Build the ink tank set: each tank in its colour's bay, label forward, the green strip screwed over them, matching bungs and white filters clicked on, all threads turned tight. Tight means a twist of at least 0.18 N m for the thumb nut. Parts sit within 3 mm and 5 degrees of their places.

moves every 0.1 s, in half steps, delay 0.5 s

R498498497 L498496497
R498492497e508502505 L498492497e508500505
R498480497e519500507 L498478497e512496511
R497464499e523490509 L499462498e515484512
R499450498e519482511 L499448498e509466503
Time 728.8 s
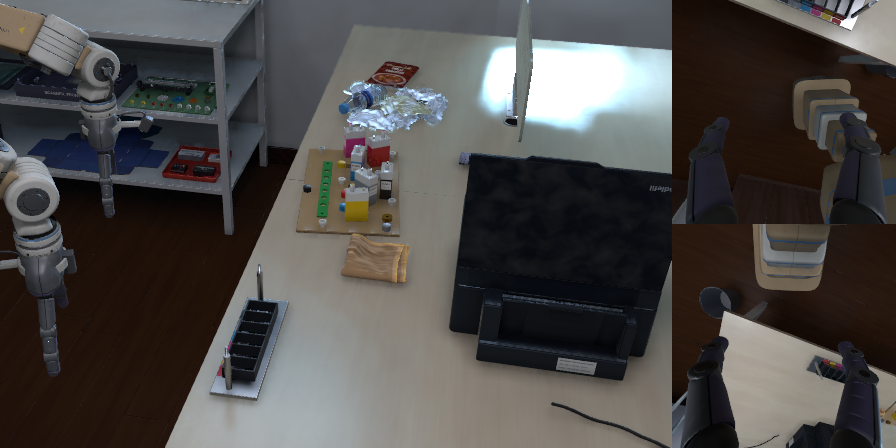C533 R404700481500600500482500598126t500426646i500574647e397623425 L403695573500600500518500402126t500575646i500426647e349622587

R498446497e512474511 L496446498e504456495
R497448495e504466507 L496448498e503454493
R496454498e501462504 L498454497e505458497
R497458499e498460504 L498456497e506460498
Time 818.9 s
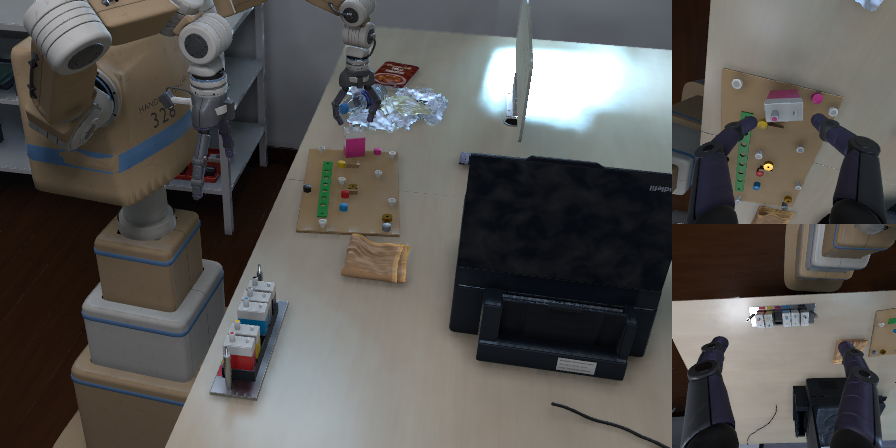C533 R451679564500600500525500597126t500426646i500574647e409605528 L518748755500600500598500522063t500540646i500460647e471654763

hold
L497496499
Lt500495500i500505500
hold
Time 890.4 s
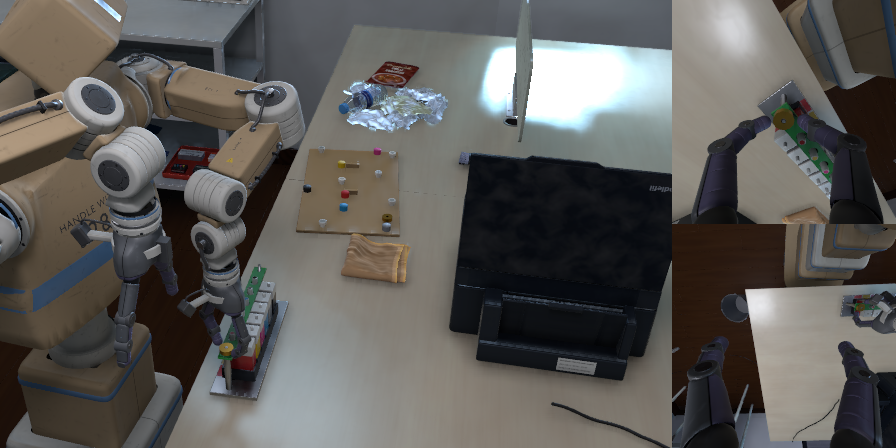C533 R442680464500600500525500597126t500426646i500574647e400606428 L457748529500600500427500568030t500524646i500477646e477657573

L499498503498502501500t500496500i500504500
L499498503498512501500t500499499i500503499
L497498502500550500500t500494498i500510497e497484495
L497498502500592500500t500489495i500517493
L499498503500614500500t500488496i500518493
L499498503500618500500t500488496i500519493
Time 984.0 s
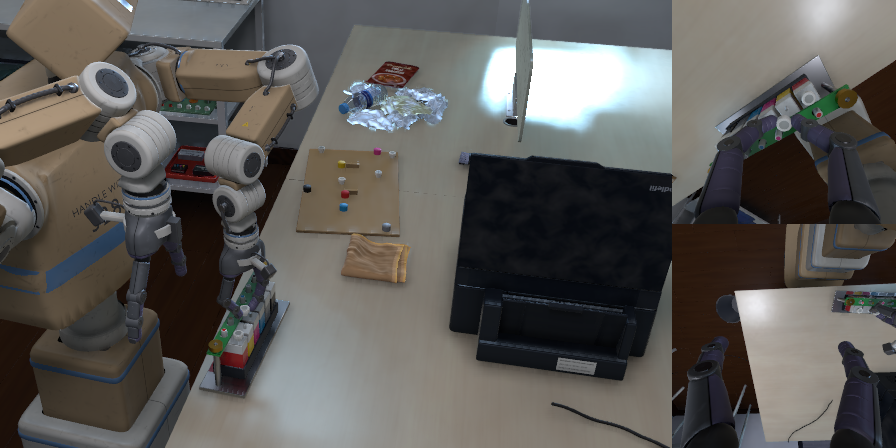C533 R443679476500600500525500597126t500426646i500574647e401606440 L463742548500600501427501431014t500516646i500485647e481648592

L498498504
L499498506
L499498506
hold
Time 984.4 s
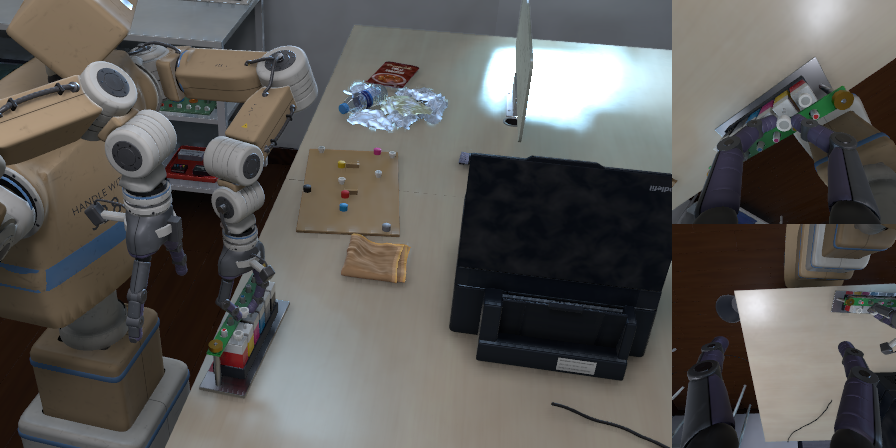C533 R443680476500600500525500597126t500426646i500574647e401606440 L463743547501600500427500432014t500516646i500485647e481648591

hold
hold
hold
hold
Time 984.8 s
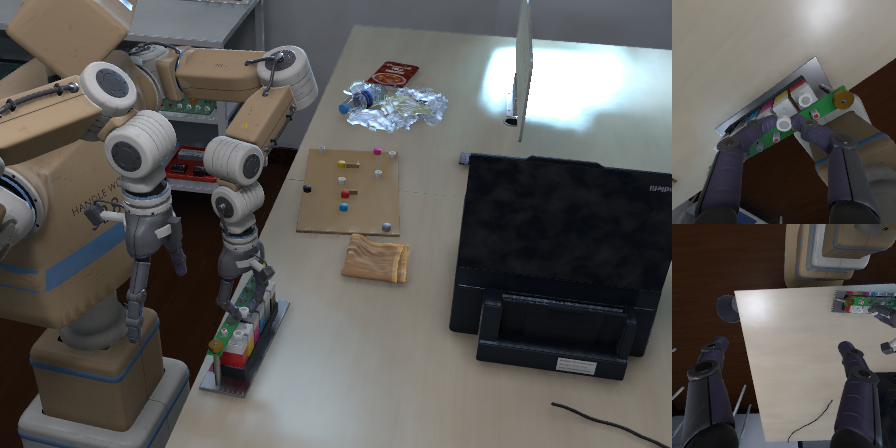C533 R443680476500600500525500597126t500426646i500574647e401606440 L463743548501600500427500432014t500516646i500485647e481648591

L498508501
L500516500
L500518500
L498514501
L498512501
L498512501
L498510504
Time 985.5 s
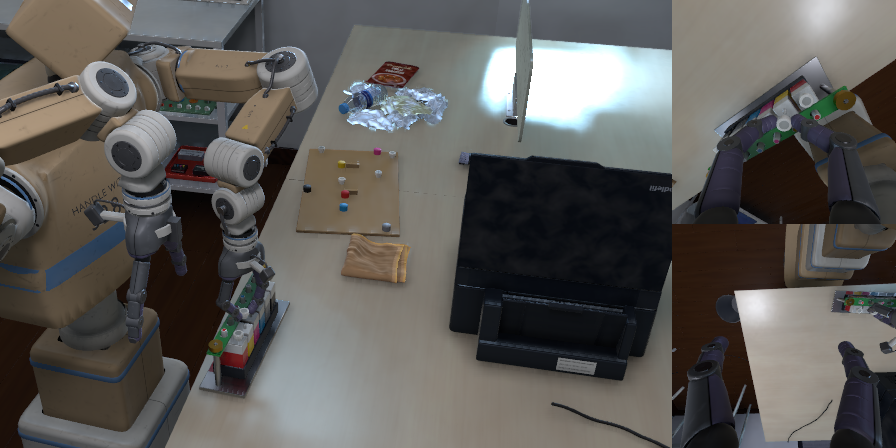C533 R443680476500600500525500597126t500426646i500574647e401606440 L463744548501600500427501432014t500516646i500485647e481649591

L498506504
L499502503
hold
hold
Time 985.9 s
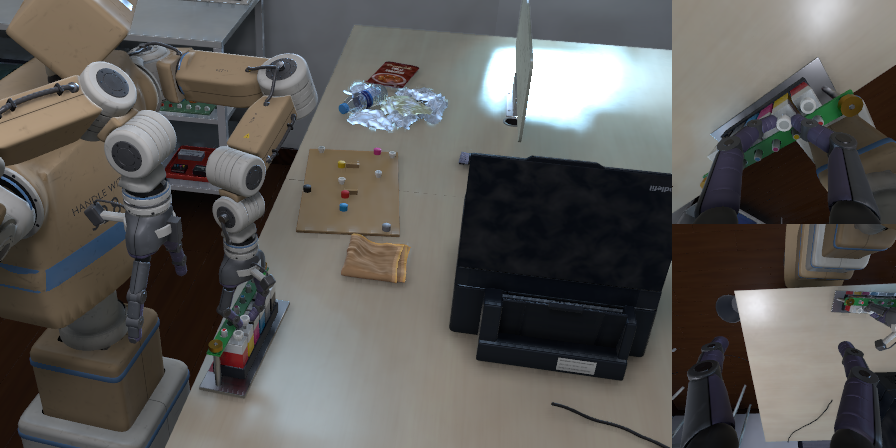C533 R443680476500600500525500597126t500426646i500574647e401606440 L464747547501600500427501432014t500516646i500485647e481652590

hold
Lt500498500i500504499
L498498501500498500500t500499500i500501500
L498498501500496500500t500502500i500498500
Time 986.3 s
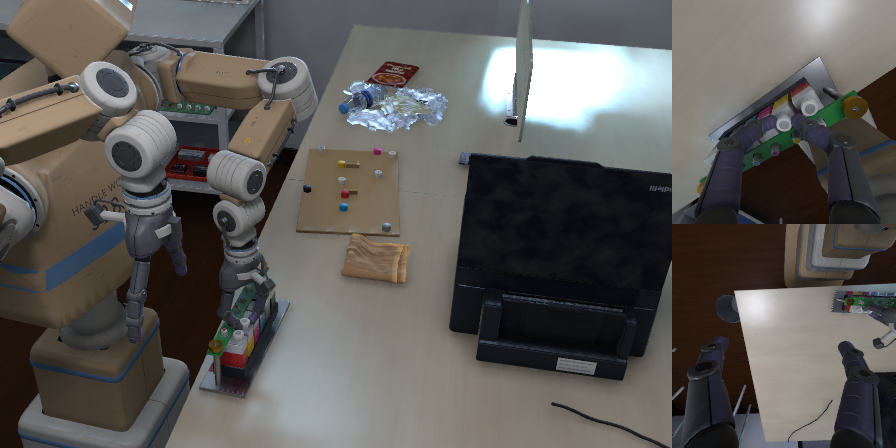C533 R443680476500600500525500597126t500426646i500574647e401606440 L464749547501600500427500432014t500516646i500485647e481653590

L499494503500496500500t500504500i500496500
L504474514500494500500t500507499i500493499
L511454528500492500500t500505500
L524460556498484501500t500502500i500497500
L540478584500476500500i500499500
L547496598500468500500
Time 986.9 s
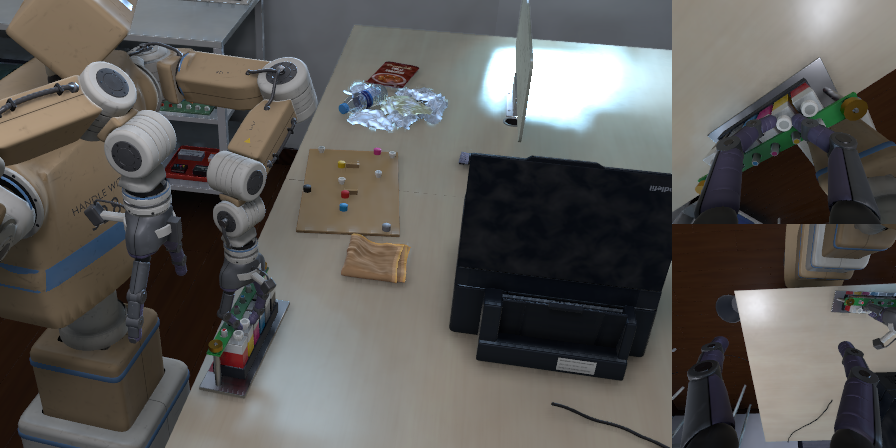C533 R443680476500600500525500597126t500426646i500574647e401606440 L463749547500600500428500430017t500517646i500484647e481653590

L548502600500464500500
L547508598501462502500
L548510600501458502500
L547514598500456500500e491508596
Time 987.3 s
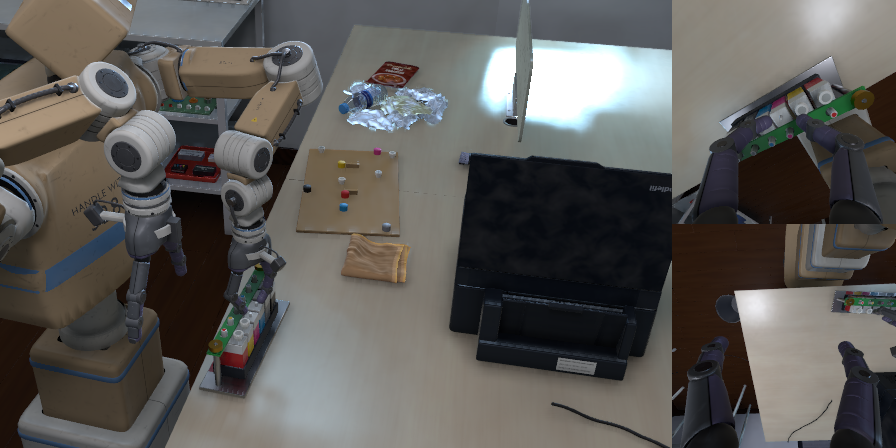C533 R443680476500600500525500597126t500426646i500574647e401606440 L468742555500600500435500424027t500522646i500478647e484649598

L548516600502454499500
L549518597502452499500
L548520595502450499500
L548520595502450499500
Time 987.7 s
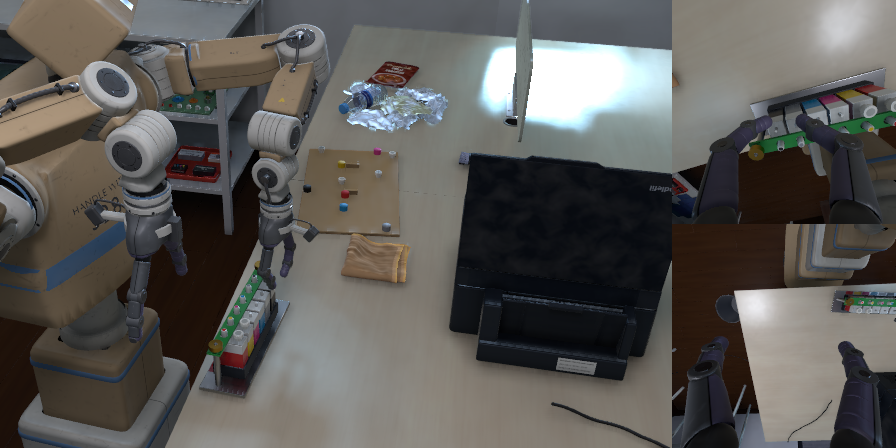C533 R443680476500600500525500597126t500426646i500574647e401606440 L478743576500600500457499410027t500522646i500478647e487649620

L546518597500450500500
L545518595500450500500
L548518595502450499500
L547518594501450497500
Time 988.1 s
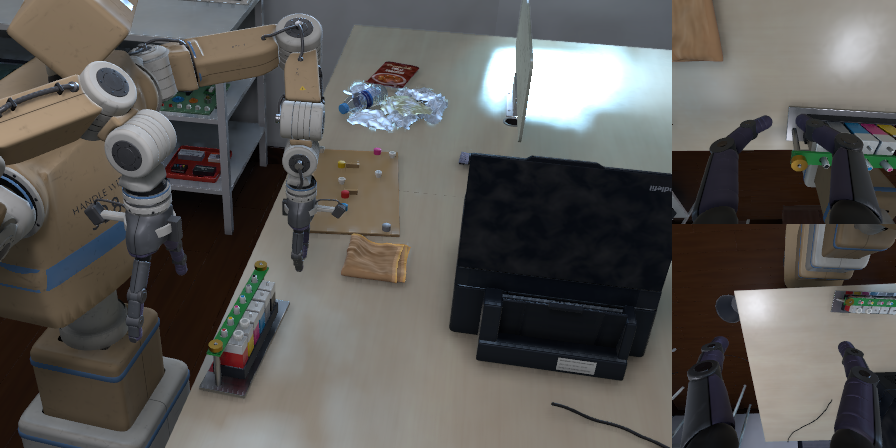C533 R443680476500600500525500597126t500426646i500574647e401606440 L489747597500600500491500400027t500522646i500478647e484651641

L547520594501452497500e477512531
L547520594502454499500e488510518
L549518594502454499500e494510509
L547516594502456499500
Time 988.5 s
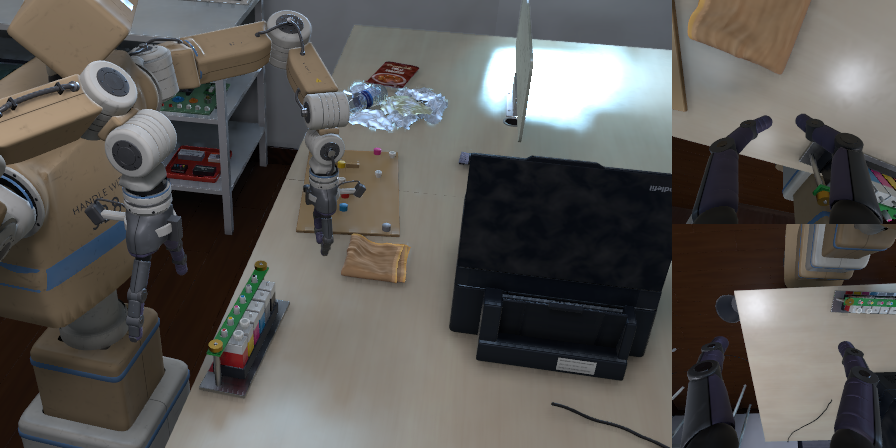C533 R444679476500600500525500597126t500426646i500574647e401606440 L499752617499600499528500404027t500522646i500478647e478655657

L547516594501460497500
L544518590501464497500
L544518586502466499500
L537514576502470499500
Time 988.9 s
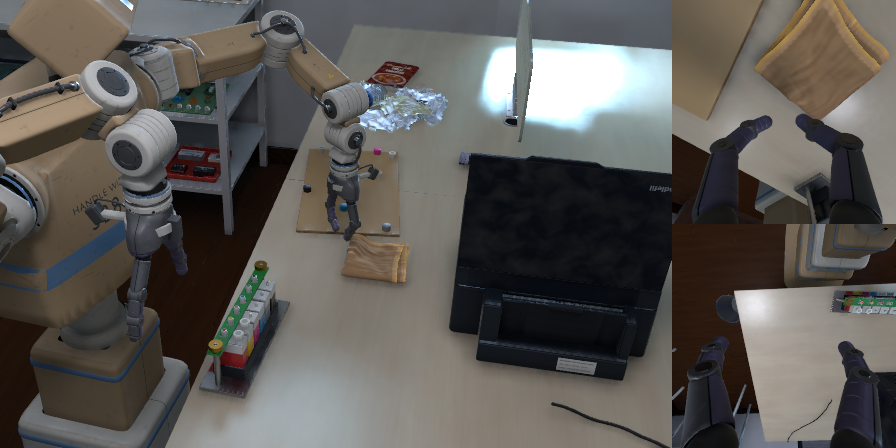C533 R444680476500600500525500597126t500426646i500574647e401606440 L510757638499600500559500420027t500522646i500478647e473658664

L530508557502476499500
L514502529502486499500
L504498509
hold
